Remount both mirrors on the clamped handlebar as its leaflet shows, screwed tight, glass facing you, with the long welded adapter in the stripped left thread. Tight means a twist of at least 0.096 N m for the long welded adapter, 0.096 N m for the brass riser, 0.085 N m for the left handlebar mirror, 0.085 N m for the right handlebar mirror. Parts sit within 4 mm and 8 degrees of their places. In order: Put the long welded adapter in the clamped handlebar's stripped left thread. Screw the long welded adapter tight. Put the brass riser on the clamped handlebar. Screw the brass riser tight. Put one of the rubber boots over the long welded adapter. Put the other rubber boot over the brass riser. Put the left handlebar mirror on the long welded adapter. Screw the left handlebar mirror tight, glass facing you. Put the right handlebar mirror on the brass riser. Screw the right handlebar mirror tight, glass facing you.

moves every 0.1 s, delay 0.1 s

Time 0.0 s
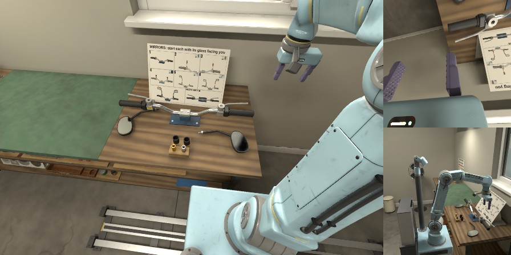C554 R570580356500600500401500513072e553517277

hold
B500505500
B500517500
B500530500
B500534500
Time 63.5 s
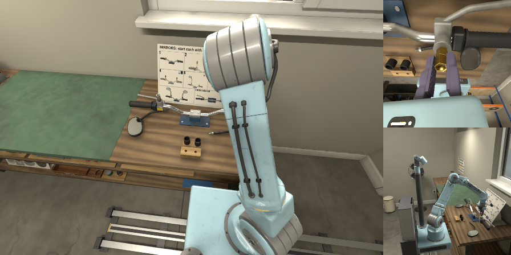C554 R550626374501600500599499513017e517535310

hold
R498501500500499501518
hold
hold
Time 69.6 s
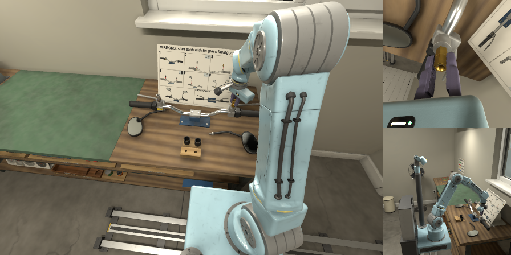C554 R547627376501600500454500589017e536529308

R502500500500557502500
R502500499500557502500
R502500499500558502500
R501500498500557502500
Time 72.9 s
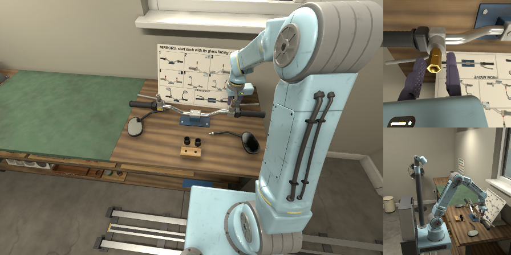C554 R543627372499600501405499470035e547527306

R505500494500446499500
R506500495501446500500
R507500496501447500500
R508500498500449500500
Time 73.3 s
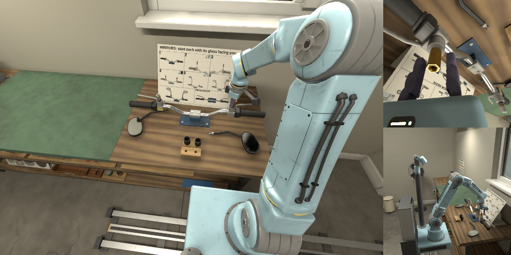C554 R545627370500600500449500414035e552527304

R508500499500448500500
R507500503500447500500
R505500507500447500500
R502500508500457500500
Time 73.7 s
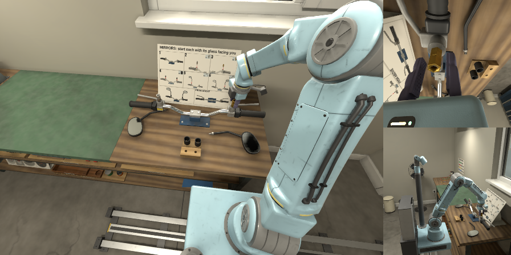C554 R548627370500600500526500403035e558527304

R501500504500478500500
hold
hold
R500501500500500500465
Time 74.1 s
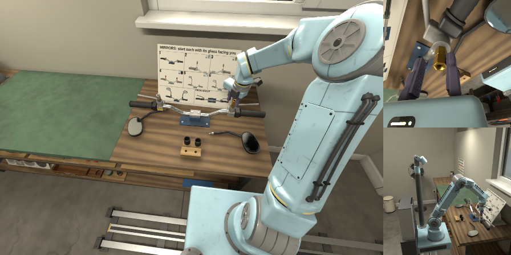C554 R549626372500600500562500421035e562529306

hold
R500500500
hold
hold
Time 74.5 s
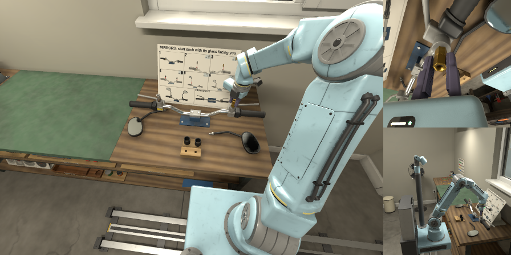C554 R548627372500600500562500421017e562529306

hold
R501500499500503500500
R499500499500521500500
R497500499500543500500
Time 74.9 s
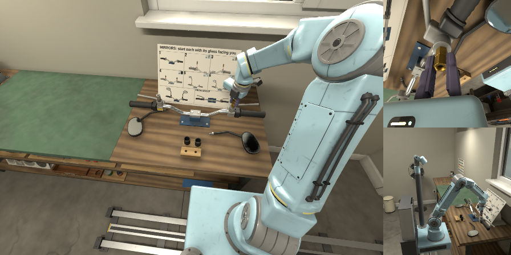C554 R548627372500600500560500420017e562529306

R496500499500553500500
R496500500500554500500
R496500500500555501500
R496500501500555501500
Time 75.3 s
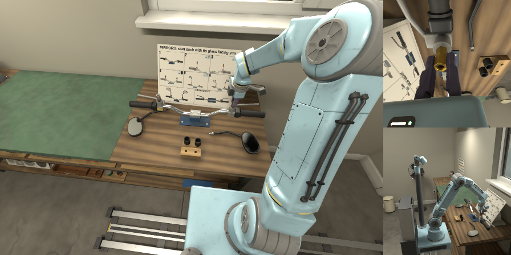C554 R547627372500600500493500400017e556528306

R497500501500554501500
R497500502500554501500
R498500502499555501500e483501502
R498500503499555501500
